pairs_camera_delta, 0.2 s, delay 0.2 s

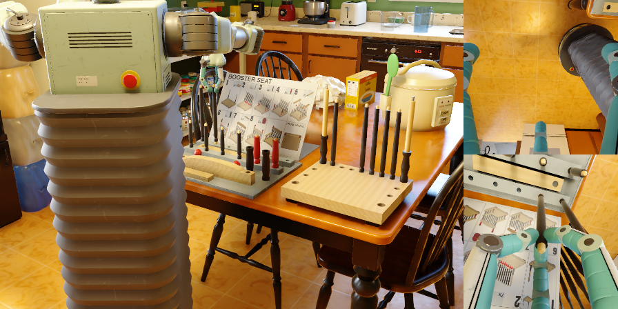R -66 -251 1916, 2 93 36, -62 -27 73, 7, tips 0 -11 145, 11 6 145, -10 6 145. L -548 -400 1737, 2 93 36, 100 -1 -2, 142, tips 0 82 147, 71 -41 147, -71 -41 147. Base. Camera 712, -2 -93 -36

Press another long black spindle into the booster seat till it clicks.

R: position x=+60 y=-39 z=-56 rotation rx=+0.2 ry=+1.9 rz=+0.6 grip=+12 thumb thumb_x=+0 thumb_y=+22 thumb_z=-14 index index_x=-28 index_y=-17 index_z=-23 middle middle_x=+28 middle_y=-16 middle_z=-23 | L: position x=-1 y=+0 z=+0 rotation rx=+0.1 ry=+0.0 rz=+0.0 | base forward=+0 left=+0 turn_left=+0.0
